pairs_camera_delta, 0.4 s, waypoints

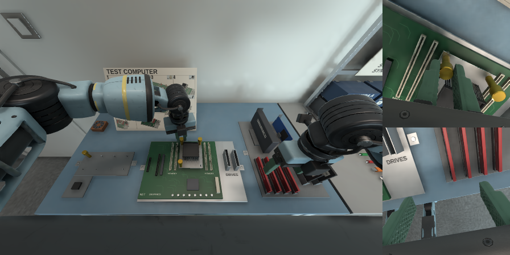R 271 124 376, 0 64 77, 100 -1 1, 84. L -42 47 549, 1 64 77, 97 -19 15, 17. Base. Head 0 50. Camera 526, 0 -64 -77

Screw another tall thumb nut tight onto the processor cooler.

R: position x=+0 y=+0 z=+0 | L: rotation rx=+0.0 ry=-3.5 rz=-4.2 grip=+15 | base forward=+0 left=+0 turn_left=+0.0 | head pan=+0.1 tilt=+0.0
